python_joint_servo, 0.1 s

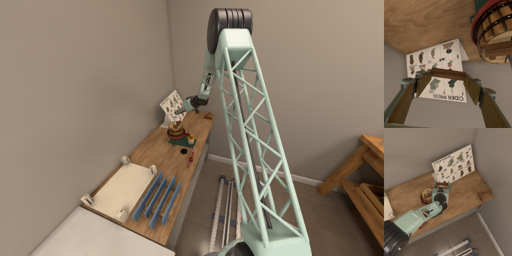R joints 13 45 98 -70 -28 43, 1071 -83 1052, 74 28 -61, -38 93 -3, 94. Torso joints 155. Base. Head -20 36. Camera 62 180 1601, 76 -28 -58, -34 -94 0
arm.servo_j([0.221, 0.790, 1.708, -1.222, -0.481, 0.755])
arm.gripper.move(0.094)
torso.move(0.155)
base.move(0.000, 0.000, 0.000)
head.move(-0.351, 0.621)

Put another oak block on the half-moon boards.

arm.servo_j([0.232, 0.771, 1.684, -1.529, -0.611, 0.919])
arm.gripper.move(0.085)
